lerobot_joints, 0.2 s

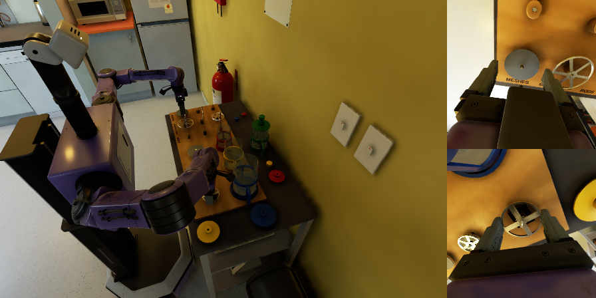R joints 129 35 45 123 89 67 71, 405 -134 31, 1 1 -100, -33 -94 -1, 71. L joints 92 98 87 113 -56 -108 50, 389 479 54, 0 0 -100, 1 -100 0, 85. Torso joints 668. Base. Camera 322 -675 818, 18 69 -70, 96 -29 -3
{"right_j1.pos": 128.9, "right_j2.pos": 35.4, "right_j3.pos": 44.6, "right_j4.pos": 123.1, "right_j5.pos": 89.5, "right_j6.pos": 67.3, "right_j7.pos": 70.9, "right_grip.pos": 75, "left_j1.pos": 91.8, "left_j2.pos": 98.3, "left_j3.pos": 87.3, "left_j4.pos": 113.2, "left_j5.pos": -55.8, "left_j6.pos": -108.5, "left_j7.pos": 50.3, "left_grip.pos": 90, "t1.pos": 668.0, "forward.pos": 0.0, "left.pos": 0.0, "turn_left.pos": 0.0}

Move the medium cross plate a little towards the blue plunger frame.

{"right_j1.pos": 129.7, "right_j2.pos": 39.9, "right_j3.pos": 43.1, "right_j4.pos": 127.4, "right_j5.pos": 84.3, "right_j6.pos": 61.0, "right_j7.pos": 76.1, "right_grip.pos": 74, "left_j1.pos": 91.8, "left_j2.pos": 98.3, "left_j3.pos": 87.3, "left_j4.pos": 113.3, "left_j5.pos": -55.7, "left_j6.pos": -108.5, "left_j7.pos": 50.4, "left_grip.pos": 90, "t1.pos": 668.0, "forward.pos": 0.1, "left.pos": 0.0, "turn_left.pos": 0.0}
